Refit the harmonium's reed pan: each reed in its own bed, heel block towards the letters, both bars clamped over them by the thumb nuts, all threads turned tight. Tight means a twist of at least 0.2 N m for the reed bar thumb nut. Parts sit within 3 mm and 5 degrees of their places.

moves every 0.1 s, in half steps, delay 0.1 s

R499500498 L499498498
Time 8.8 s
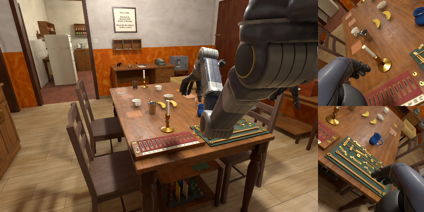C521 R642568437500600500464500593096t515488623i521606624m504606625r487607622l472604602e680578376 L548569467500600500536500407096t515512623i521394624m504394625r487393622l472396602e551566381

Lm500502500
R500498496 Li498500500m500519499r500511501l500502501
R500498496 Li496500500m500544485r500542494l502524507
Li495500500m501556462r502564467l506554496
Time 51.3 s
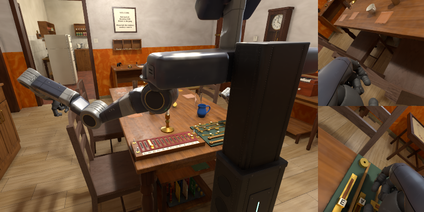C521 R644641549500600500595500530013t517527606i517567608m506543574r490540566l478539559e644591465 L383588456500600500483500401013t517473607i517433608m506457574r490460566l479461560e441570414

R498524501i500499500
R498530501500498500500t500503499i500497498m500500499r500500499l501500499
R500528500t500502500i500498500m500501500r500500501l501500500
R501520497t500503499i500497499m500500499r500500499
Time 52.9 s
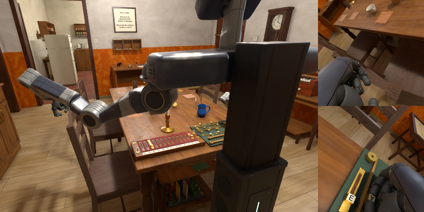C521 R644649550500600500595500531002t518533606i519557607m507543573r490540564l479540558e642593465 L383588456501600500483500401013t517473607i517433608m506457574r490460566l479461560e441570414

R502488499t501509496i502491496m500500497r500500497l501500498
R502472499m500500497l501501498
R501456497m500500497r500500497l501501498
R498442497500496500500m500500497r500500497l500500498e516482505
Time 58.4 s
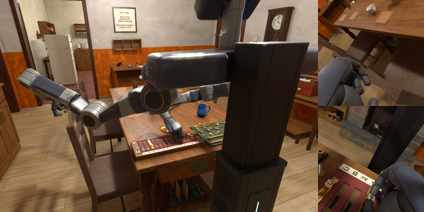C521 R535640481530595500539487409002t519534606i519556607m507545563r490543556l478542551e574570485 L383588456501600500483500401013t517473607i517433608m506457574r490460566l479461560e441570415

R503506498
R502508499
R500506500502500499500
R500504500505500502500
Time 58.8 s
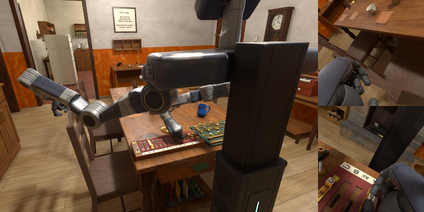C521 R535642481530595500540488409002t519534606i519556607m507545563r490543556l478542551e574571485 L383588456500600500483500401013t517473607i517433608m506457574r490460566l479461560e441570415

R500502500506500503500
R502502499506500503500t500509496i502491495
R502500499505500504500
R501498497502500508500
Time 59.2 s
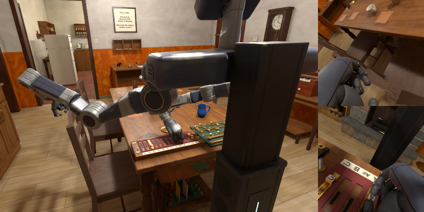C521 R535643482529596505540493409002t519534607i519556608m507545563r490543556l478542551e575571485 L383588456501600500483500401013t517473607i517433608m506457574r490460566l479461560e441570415

R501498497499500514500e523494512
R503500498495500524500
R507500501491500528500
R507502501489500529500
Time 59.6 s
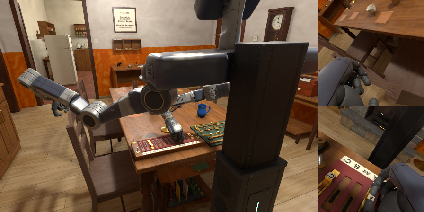C521 R534643482515599503541496409002t519534607i519556608m507545563r490543556l478542551e584571489 L383588456501600500483500401013t517473607i517433608m506457574r490460566l479461560e441570415

R506502499492500523500
R503500498497500511500
hold
Rt499509496
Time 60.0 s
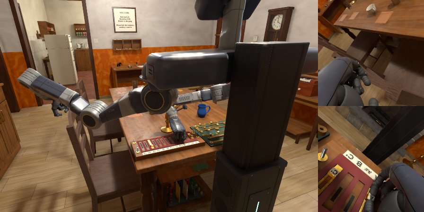C521 R534643482502600498541498409002t519534607i519556608m507545563r490543556l478542551e590572490 L383588456501600500483500401013t517473607i517433608m506457574r490460566l479461560e441570414

hold
Rt499504498i500495498
Rt501500500i500499500
R503498498t500498500i500502500
Rt500496501i500503500
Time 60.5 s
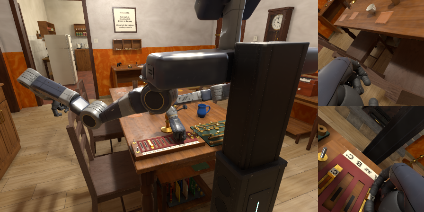C521 R534643481502600498541497409003t519533607i519557608m507545563r490543556l478542551e590572490 L383588456500600500483500401013t517473607i517433608m506457574r490460566l479461560e441570414

R502496499t500496501i500504500
Rt499493500i499509500m500499503r500499502l500499501
R502490499t499496499m500499506r500500504l501497503
R503478498t499498499r500499503l500499504
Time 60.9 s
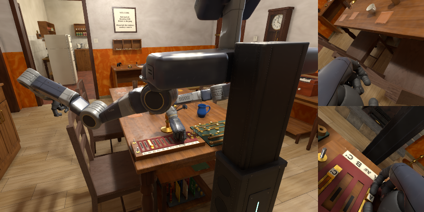C521 R534643481502600498541497409012t519527607i519564608m507545564r490542557l478541551e590572490 L383588456501600500483500401013t517473607i517433608m506457574r490460566l479461560e441570414

R506464503501504502500i499502500m500500506r500498506l500499503e515480510
R513452511501510502500t499501500m500500505r500498505l500501504
R527454533501528502500m500499505r500500504l501499505
R546468557501550502500r500500502
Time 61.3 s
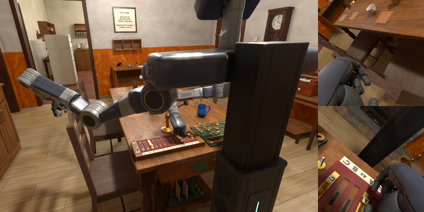C521 R536634484501600499535498406014t517527607i517567608m507544572r490540563l478540556e597568493 L383588456501600500483500401013t517473607i517433608m506457574r490460566l479461560e441570415

R563484580501566502500r500500502e591498504
R572494593500578500500e594500496
R575498598500584500500e590504489
R575500598502584499500e582506482
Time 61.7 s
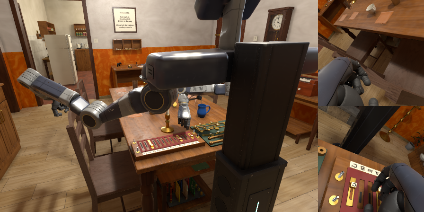C521 R550631502500600499481499402013t517527607i517567608m507543574r490541566l479539559e618569492 L383588456501600500483500401013t517473607i517433608m506457574r490460566l479461560e441570415

R575500598502584499500e571506479
R576500600501584502500e563504478
R573502594503580501500e553504480
R567506587502574499500e538506481
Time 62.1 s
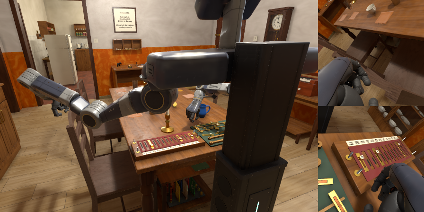C521 R566631525499600499425499434013t517527607i517567608m507543574r490541566l479539559e633570487 L383588456501600500483500401013t517473607i517433608m506457574r490460566l479461560e441570414

R551520568502558499500e520510487
R534536541502536499500e504514491
R517540518502518499500e494516497
R506532506
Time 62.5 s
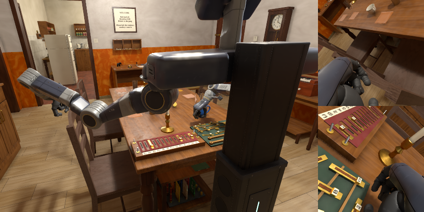C521 R576636538500600499406500465013t517527607i517567608m507543574r490541566l479539559e636572485 L383588456500600500483500401013t517473607i517433608m506457574r490460566l479461560e441570414

R501520497
R500508496
hold
R502498499
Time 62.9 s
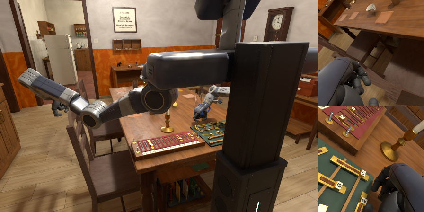C521 R576641538500600500405500467013t517527607i517567608m507543574r490541566l479539559e635574484 L383588456500600500483500401013t517473607i517433608m506457574r490460566l479461560e441570414

hold
R499506498i500499500
R497518499
R499528498t500502499i500498499
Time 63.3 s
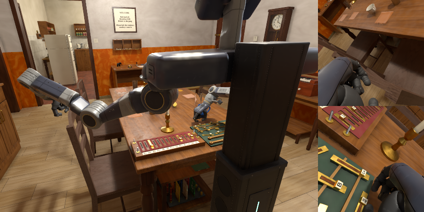C521 R576643539500600500406500467013t517527607i517567608m507543574r490541566l479539559e634575484 L383588456500600500483500401013t517473607i517433608m506457574r490460566l479461560e441570414

R499530498t501504498i501496498m500500498r500500499l500500499
R499524498t500501499i500498499m499500500r500499500l500499500
R502516499t500503499i500496499m500500499r500500499l500500499
R502508499t500503501i500497501m500500502r500500501l500500501
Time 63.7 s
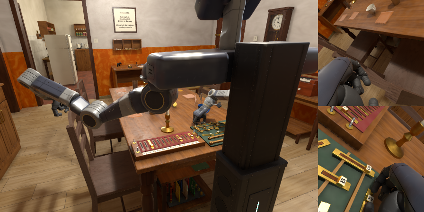C521 R576648539500600500406500467009t517529605i518564607m506543573r490540565l479539559e631577484 L383588456500600500483500401013t517473607i517433608m506457574r490460566l479461560e441570414

Ri500496501
Rt500503501i500496501
Rt500498500i500496500
Ri500495500
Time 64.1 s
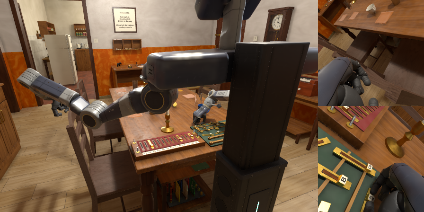C521 R576649539500600500406500467004t517532606i518559608m506543574r490540566l479539560e631577484 L383588456500600500483500401013t517473607i517433608m506457574r490460566l479461560e441570414

Ri500495500
hold
Ri500496500
Rt500502499i500499499m500501499l500500499
Rt501506498i501496498m500500497r500500498l500500498
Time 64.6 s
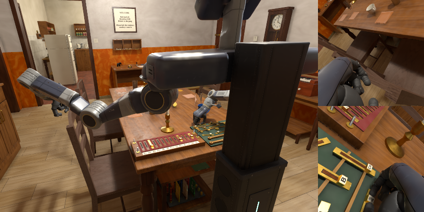C521 R576649539500600500406500467004t517530606i519554607m506543574r490540566l479539560e631577484 L383588456501600500483500401013t517473607i517433608m506457574r490460566l479461560e441570414

Rt501510496i501494496r500500497l501500497
Ri502493496m500500497
R501498497m500500497r500500497l501501497
R501494497t500506496i502491495m500500497r500500497
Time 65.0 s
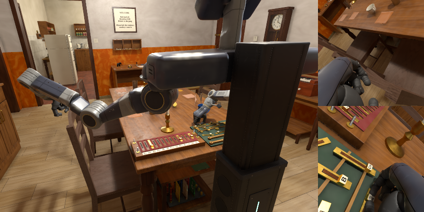C521 R576648539500600500406500467001t518533606i520556608m507543570r490540563l479539557e631577484 L383588456500600500483500401013t517473607i517433608m506457574r490460566l479461560e441570414

R502484499m500500497l501500498
R502466499m500500497r500500497l500500498
R500448496500498500500e515476506
R500436491500494500500m500500497r499500497l500500498e517468509
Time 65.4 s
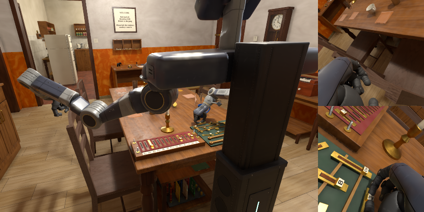C521 R575642539500600500406500467001t518534606i521556608m507543567r491540560l479540554e634574485 L383588456500600500483500401013t517473607i517433608m506457574r490460566l479461560e441570414

R490438478498484501500
R473452456494466501500m500500497r500501498l500501498
R458470432493444499500
R443488410492426498500e447490525
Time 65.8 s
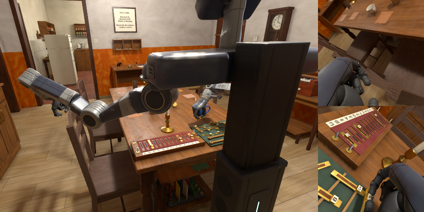C521 R570631529500600497418499443001t518534606i521556608m507543564r490541557l479541552e632570487 L383588456500600500483500401013t517473607i517433608m506457574r490460566l479461560e441570414

R437498400491418496500m500502499r499501499l500501499e431490529
R435498396490416494500e419492527
R434498395490416494500e409496521
R434500395492416493500t501505497i500490494r500502499e400494517
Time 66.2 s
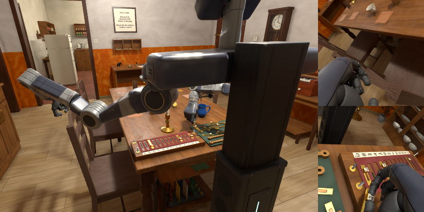C521 R555631506508599493469496405002t518534606i521556608m507545563r490542556l478542551e616568492 L383588456500600500483500401013t517473607i517433608m506457574r490460566l479461560e441570414

R437502400492420490500e392496508
R444506408496426489500e387498499
R456516426495442487500e396500489
R472528454496464484500
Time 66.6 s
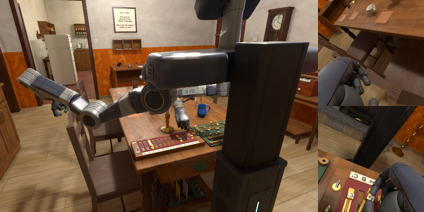C521 R543633487520598496523492403002t519533607i519556608m507545563r490543556l478542551e593568493 L383588456500600500483500401013t517473607i517433608m506457574r490460566l479461560e441570414

R487532477496482484500
R497528490498492488500
R501516497501498493500
R502506499
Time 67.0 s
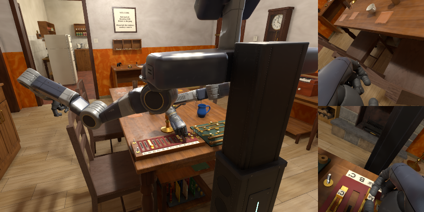C521 R541639484530595497531487406002t519533607i519556608m507545563r490543556l478542551e582570489 L383588456500600500483500401013t517473607i517433608m506457574r490460566l479461560e441570415

hold
hold
R501500497502490499500
R501502497505482497500
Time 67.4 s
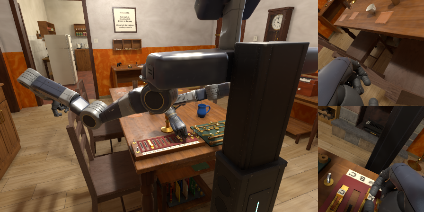C521 R541639484531595498533488407002t519533607i519556608m507545563r490543556l478542551e581570488 L383588456501600500483500401013t517473607i517433608m506457574r490460566l479461560e441570415

R501502497503486498500
R502502499
R503506498t499505496
R503508498
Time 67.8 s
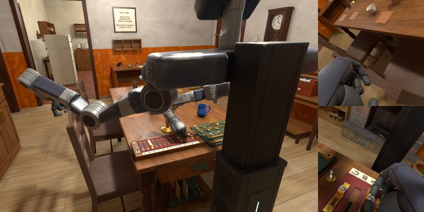C521 R541640484532595502539489409002t519533607i519556608m507545563r490543556l478542551e579570488 L383588456501600500483500401013t517473607i517433608m506457574r490460566l479461560e441570415

R503508498
R501506497
R500504500503500501500
R501502502506500503500
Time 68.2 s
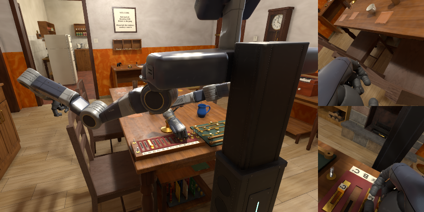C521 R541642484532595502539489409002t519533607i519556608m507545563r490543556l478542551e579571487 L383588456501600500483500401013t517473607i517433608m506457574r490460566l479461560e441570415

R500502500509500504500
R502502499508500502500
R501500497503500505500
R499498498500500512500
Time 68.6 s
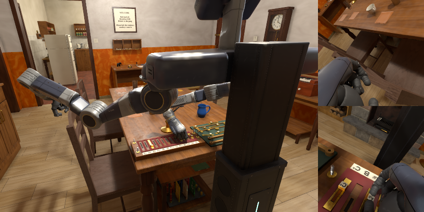C521 R540643484529596507539495408002t519533607i519556608m507545563r490543556l478542551e581571488 L383588456501600500483500401013t517473607i517433608m506457574r490460566l479461560e441570415

R502498499496500521500e532496512
R504500500492500527500
R507502501491502528500
R507502501490500526500
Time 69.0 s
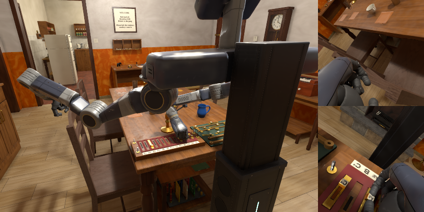C521 R540643484511599502539497408002t519533606i519556608m507545563r490543556l478542551e591571491 L383588456501600500483500401013t517473607i517433608m506457574r490460566l479461560e441570414

R506500499494500517500
hold
hold
Rt498504497i501493495
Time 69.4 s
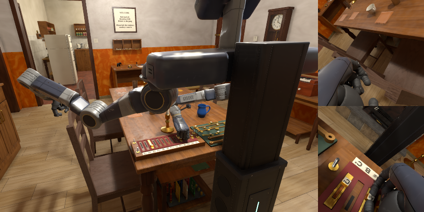C521 R540643484503600499540498408002t519533606i519556608m507545563r490543556l478542551e595572491 L383588456501600500483500401013t517473607i517433608m506457574r490460566l479461560e441570414

Rt499501499i500497498
Rt500499500i500501500
R502498499t500497500i500502500
R502496499t501496501i500503500
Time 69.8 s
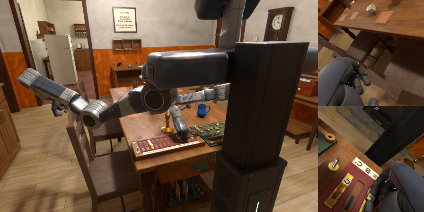C521 R540643484503600499540498408003t518533606i518557608m507545563r490543556l478542551e595572491 L383588456500600500483500401013t517473607i517433608m506457574r490460566l479461560e441570414

R502492499t500495500i499504500
R503484498t500494501i499509500m500499505r500498504l500499504
R504472500t499497500m500498507r500499503l500499503
R510458506501504502500m500498507r500498507l501498506e516478512
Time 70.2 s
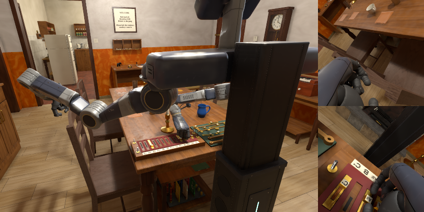C521 R541640484503600499540498408014t518526607i517565608m507544567r490542559l478541554e596571492 L383588456501600500483500401013t517473607i517433608m506457574r490460566l479461560e441570414

R522452515502512503500t499501499m500500506r500499504l500499503e537476514
R548460533499528503500m500500505r500500504l500500503e568486508
R572474551499544503500r500500502l500500502e590496500
R589488565501556502500r500500502e603502491
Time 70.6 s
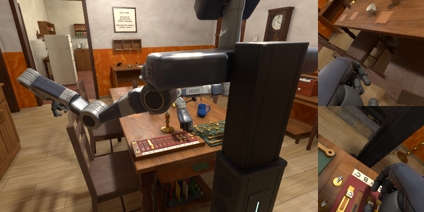C521 R550631492501600499520499402014t518527606i517567608m507543574r490541563l478540557e611567493 L383588456501600500483500401013t517473607i517433608m506457574r490460566l479461560e441570415

R598498574500560500500r500500502e601504480
R600500577500562500500r500500502l501500501e591504474
R599500575500564500500r500499501e582502470
R601500574500564500500r500499501e570500470
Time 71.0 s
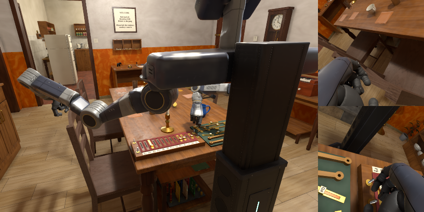C521 R569631507500600499478499403014t517527606i517567608m507543574r490541565l479539559e628568490 L383588456501600500483500401013t517473607i517433608m506457574r490460566l479461560e441570414

R602500576500562500500l500500501e558498472
R602500576502562499500e548496475
R599500575503562501500e538496479
R591504568502558499500e523498485
